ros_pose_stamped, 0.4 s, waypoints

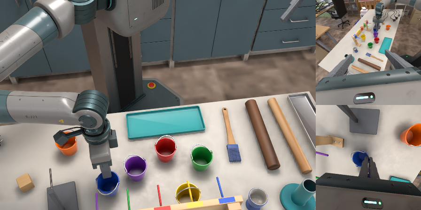R 447 -478 55, 8 -6 -99, -84 53 -10, 5. L 643 74 357, -6 -79 -61, -99 11 -4, 128. Camera 839 -663 881, -44 44 -79, 70 71 0
right_pose: {position: {x: 0.4473, y: -0.4779, z: 0.0551}, orientation: {x: -0.484, y: 0.874, z: -0.047, w: 0.022}}
right_gripper: {position: 0.0049}
left_pose: {position: {x: 0.6431, y: 0.0739, z: 0.3573}, orientation: {x: 0.592, y: -0.674, z: 0.307, w: 0.318}}
left_gripper: {position: 0.1280}

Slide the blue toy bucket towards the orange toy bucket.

right_pose: {position: {x: 0.4139, y: -0.4774, z: 0.0620}, orientation: {x: -0.536, y: 0.843, z: -0.044, w: 0.025}}
right_gripper: {position: 0.0000}
left_pose: {position: {x: 0.6433, y: 0.0735, z: 0.3572}, orientation: {x: 0.592, y: -0.674, z: 0.308, w: 0.318}}
